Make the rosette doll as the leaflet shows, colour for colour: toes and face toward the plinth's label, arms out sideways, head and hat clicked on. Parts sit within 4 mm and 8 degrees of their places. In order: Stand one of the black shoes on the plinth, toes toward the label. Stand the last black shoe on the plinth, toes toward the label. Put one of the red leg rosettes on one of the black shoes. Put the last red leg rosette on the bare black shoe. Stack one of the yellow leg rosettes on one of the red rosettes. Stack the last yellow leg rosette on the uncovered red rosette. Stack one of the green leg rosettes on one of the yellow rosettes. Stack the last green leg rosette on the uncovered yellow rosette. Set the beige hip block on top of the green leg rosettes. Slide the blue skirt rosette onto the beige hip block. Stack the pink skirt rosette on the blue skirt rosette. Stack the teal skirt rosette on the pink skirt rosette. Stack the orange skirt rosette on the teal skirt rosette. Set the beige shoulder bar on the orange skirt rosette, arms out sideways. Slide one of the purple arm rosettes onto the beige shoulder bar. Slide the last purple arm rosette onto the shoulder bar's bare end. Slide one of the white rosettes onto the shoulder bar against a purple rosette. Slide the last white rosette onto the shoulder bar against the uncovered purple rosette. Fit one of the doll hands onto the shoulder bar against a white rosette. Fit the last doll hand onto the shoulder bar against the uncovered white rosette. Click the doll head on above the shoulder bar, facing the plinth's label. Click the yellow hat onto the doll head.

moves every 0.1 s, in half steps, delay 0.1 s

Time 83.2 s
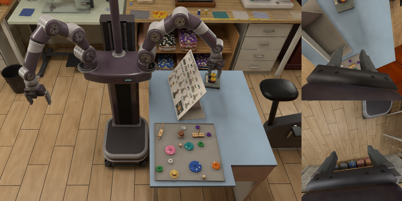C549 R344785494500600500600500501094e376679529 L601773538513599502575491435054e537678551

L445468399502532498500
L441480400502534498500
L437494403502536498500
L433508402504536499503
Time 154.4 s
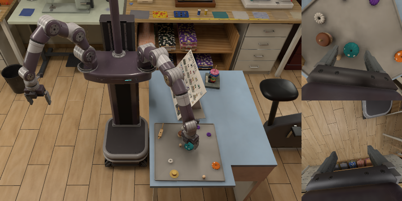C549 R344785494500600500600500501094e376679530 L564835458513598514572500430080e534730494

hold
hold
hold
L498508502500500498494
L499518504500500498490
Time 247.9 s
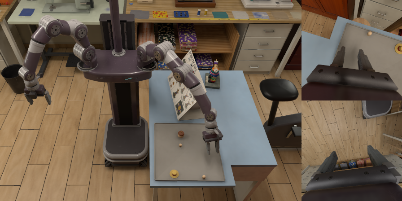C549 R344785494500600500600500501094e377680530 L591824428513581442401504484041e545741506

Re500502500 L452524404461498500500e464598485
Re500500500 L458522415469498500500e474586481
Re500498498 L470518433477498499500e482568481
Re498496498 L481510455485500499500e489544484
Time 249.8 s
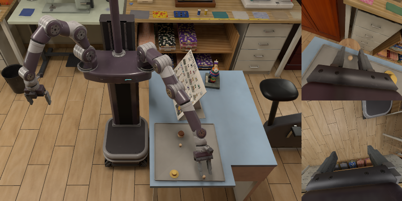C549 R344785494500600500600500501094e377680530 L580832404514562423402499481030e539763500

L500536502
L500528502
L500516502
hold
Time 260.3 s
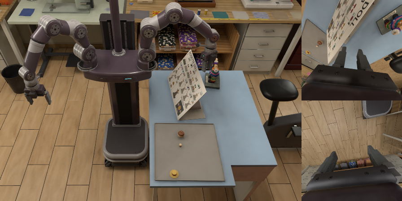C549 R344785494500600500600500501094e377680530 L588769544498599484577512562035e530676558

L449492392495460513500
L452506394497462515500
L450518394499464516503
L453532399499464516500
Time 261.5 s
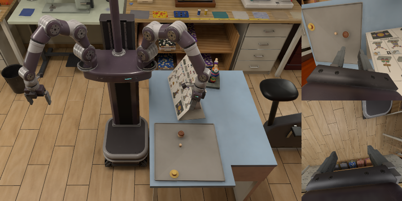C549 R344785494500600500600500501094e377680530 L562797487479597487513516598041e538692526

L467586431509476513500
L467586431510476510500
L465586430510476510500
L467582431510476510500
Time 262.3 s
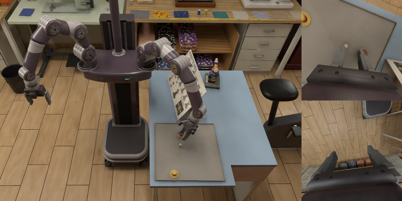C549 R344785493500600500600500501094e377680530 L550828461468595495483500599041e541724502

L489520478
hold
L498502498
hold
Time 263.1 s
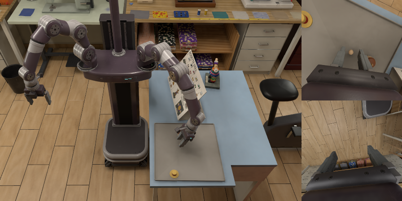C549 R344785494500600500600500501094e377680530 L548833457467594494481500598041e541728500

hold
L501498504
L501498506
hold
hold
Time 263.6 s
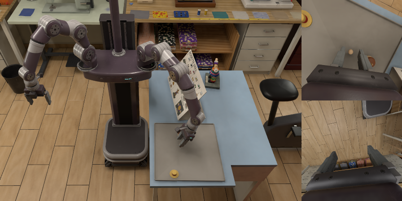C549 R344785494500600500600500501094e377680530 L549832458467594494481500598041e541728501

hold
L500510502500500500491
L500524500500500500489
L500534502
L500536502
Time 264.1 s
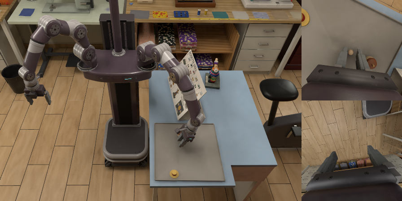C549 R344785494500600500600500501094e377680530 L549837458467594494481499598030e541732500

L500526502
L500514500
L500504500
L498500502
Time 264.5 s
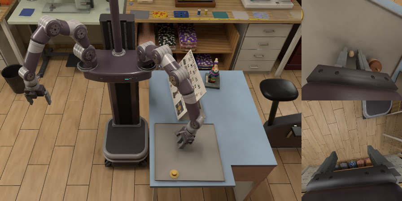C549 R344785494500600500600500501094e377680530 L549841457467594494481499598030e542736500

hold
L498498502500500500481
hold
hold
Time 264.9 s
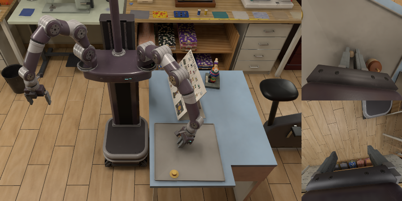C549 R344785494500600500600500501094e377680530 L548841458467594494481499598017e542736500

hold
L500492502498500500493
L500480502
L504458507500498498500
L510436518502496498500
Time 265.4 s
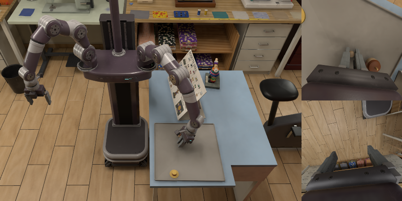C549 R344785493500600500600500501094e377680530 L549836458468595493480500598017e541731500

L519418531503492495500
L527410543505490493500
L533404552504488491500
L536406558506486491500
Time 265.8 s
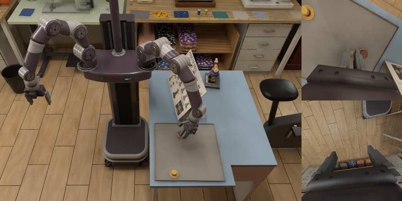C549 R344785494500600500600500501094e377680530 L554820466473596492474500596017e541713507

L537408560506484491500
L537410560506486491500
L539408559504486491500
L539410559504486491500
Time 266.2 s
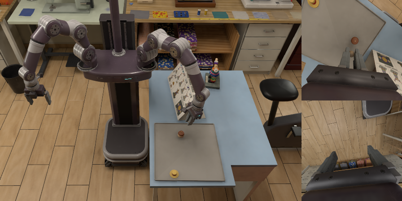C549 R344785494500600500600500501094e377680530 L562801477481598492463500593017e539697518

L539410561504484491500
L540410563504484491500
L542414567506482489500
L543418571506482489500
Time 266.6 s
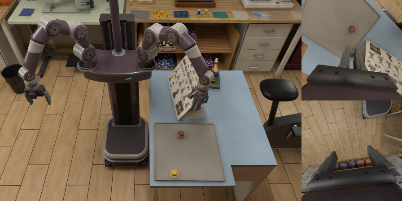C549 R344785494500600500600500501094e377680530 L570783490489599492453502588017e535684530

L546424576508480488500
L549434582510478490500
L555446589512474487500
L558462594514470487500
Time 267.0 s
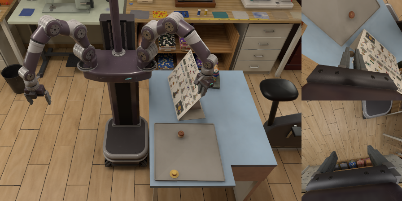C549 R344785494500600500600500501094e377680530 L580770506498600496440502580017e531677540

L561482598516468487500
L562502602516468487500
L560516604518468486500
L557524600518468488500
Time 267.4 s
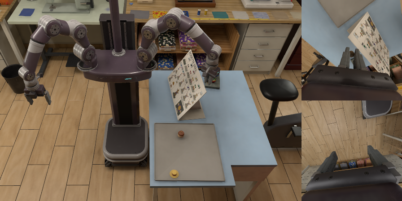C549 R344785494500600500600500501094e377680530 L593770529507599509421500562017e534677546

L555530599518470488500
L553536599518470488500
L552540602518470490500
L551542598519472492500
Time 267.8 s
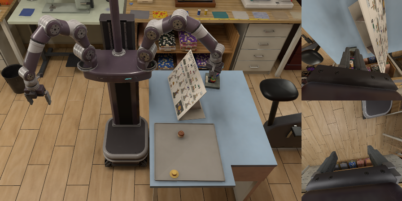C549 R344785494500600500600500501094e377680530 L604777549509597522410499544017e542682549

L548546596519472492500
L548550596519472492500
L546548593519474492500
L545548591517476492500
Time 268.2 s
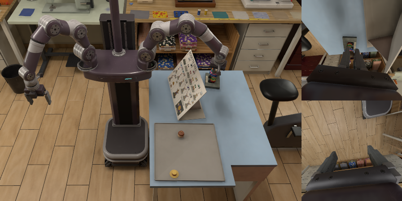C549 R344785494500600500600500501094e377680530 L614787568507593535403498526017e553691554

L540542584515480493500
L533534569511486494500
L525524550507492494500
L517514533
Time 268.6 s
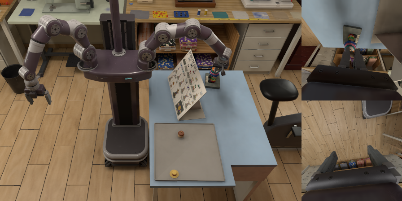C549 R344785494500600500600500501094e377680530 L620794580507591541401499517017e561700558

L510506518
hold
L498500502502500500500
hold
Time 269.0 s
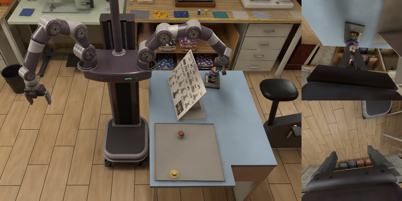C549 R344785494500600500600500501094e377680530 L621795582507590542401500517017e562702559

hold
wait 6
L498498498
hold
hold
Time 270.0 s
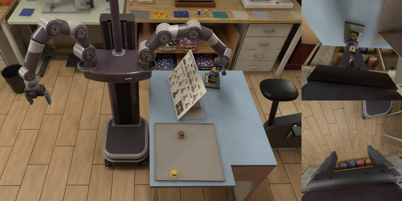C549 R344785494500600500600500501094e377680530 L621795582507590543401500517017e562702559

hold
L495510503
L493520506
L491522506
L493518506
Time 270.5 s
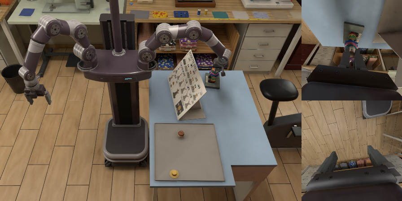C549 R344785494500600500600500501094e377680530 L620798583507590543401500516017e562703559

L495514507
L500510508
L502508510
L502508512
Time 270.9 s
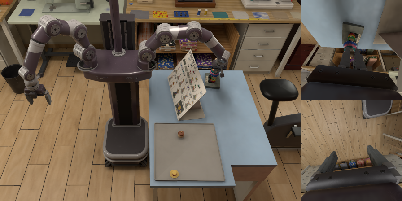C549 R344785494500600500600500501094e377680530 L620801584507590543401500516017e563705560

L500508512
L500510512
hold
hold
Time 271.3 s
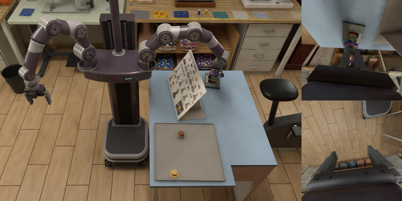C549 R344785494500600500600500501094e377680530 L621803586507590543401500516017e564707562

hold
hold
L498498500500500500514
L498498500500500500510
hold
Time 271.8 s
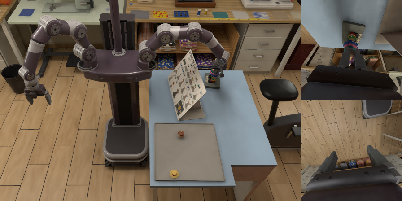C549 R344785494500600500600500501094e377680530 L621803586507590543401500517027e564706561

hold
L497492496
L496482491
L491466475498502500500
L482448455494504501500
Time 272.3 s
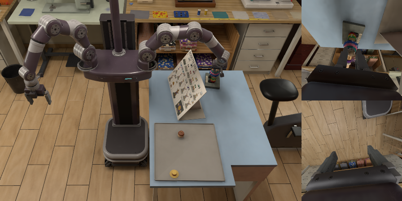C549 R344785494500600500600500501094e377680530 L620801585507590543401500517027e562704560

L473436436490506502504
L465432421489510504500
L460434414487512507503
L457436409485512507500
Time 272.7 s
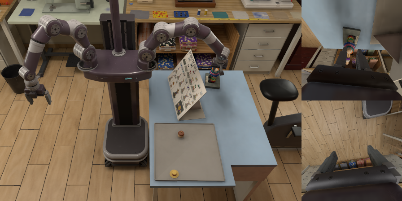C549 R344785494500600500600500501094e377680530 L615788571508593536403500523034e554692555

L452440408483512506504
L449442408483512506500
L445448409483512508503
L438452409483514508500
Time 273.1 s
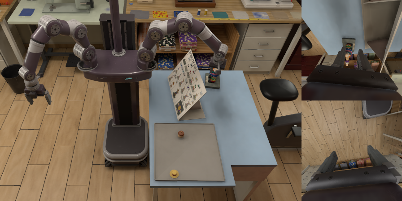C549 R344785494500600500600500501094e377680530 L605776552508596525405500531041e543682550

L434458409481514508504
L429464411482514510500
L425476411484514510504
L423488412484516510500
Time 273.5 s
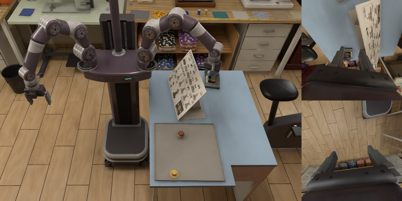C549 R344785494500600500600500501094e377680530 L591768533505599513409499541049e532676547

L423506412484516510503
L427528413484514510500
L434550418484514510503
L441566422486512509500
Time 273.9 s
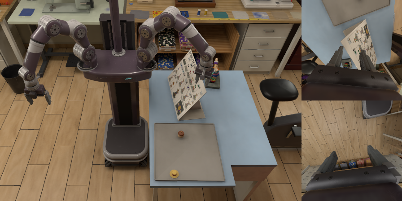C549 R344785494500600500600500501094e377680530 L576771515501600503414500550055e528675542

L449576429487512509503
L456584434487510509500
L461590439489510508500
L464594442489508506500
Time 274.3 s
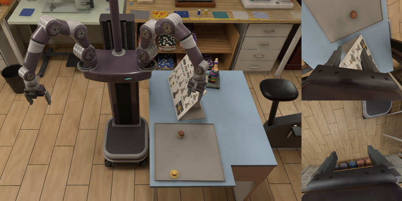C549 R344785494500600500600500501094e377680530 L566788501495600496418499557058e532683533

L466596444489508506504
L466596446489508506500
L466594444489508506500
L466590446489508504500
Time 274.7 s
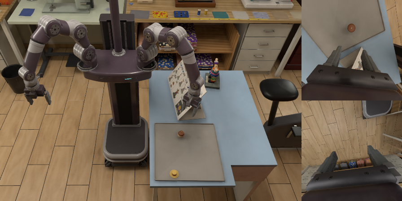C549 R344785494500600500600500501094e377680530 L559808489490599490422498562062e537696522

L467580450491508504500
L472564455492506502500
L476544464494504501503
L483524475
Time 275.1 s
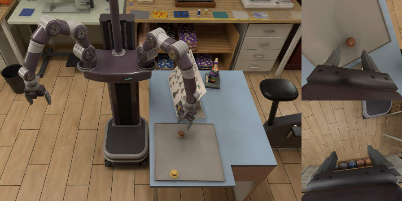C549 R344785493500600500600500501094e377680530 L553823478487598486425499566063e538708513

L489510484
hold
hold
hold
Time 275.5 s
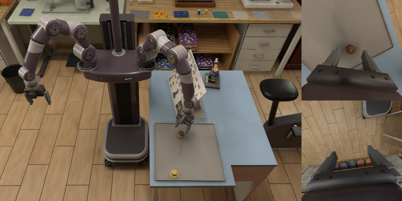C549 R344785494500600500600500501094e377680530 L551825475487598485425500566065e538709512

hold
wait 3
L500500502
L503500504
hold
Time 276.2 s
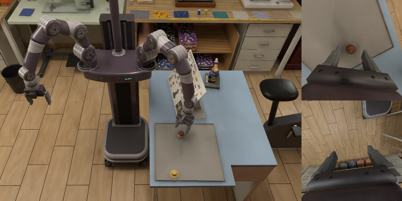C549 R344785494500600500600500501094e377680530 L552825475487598485425500566065e538709512

L500498502
hold
L498500502500500500490
L500508502
L500522502500500500496
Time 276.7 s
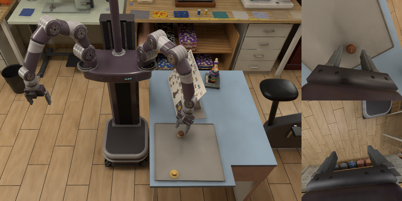C549 R344785494500600500600500501094e377680530 L552826475487598485425500566055e538710512

L500540500
L498552502
L498548502
L500538502
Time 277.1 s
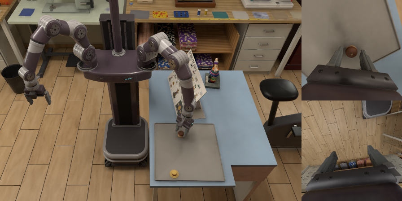C549 R344785493500600500600500501094e377680530 L552836475486598486425499566052e540718509

L500524502
L500512502
L500504502
L500500502500500500477
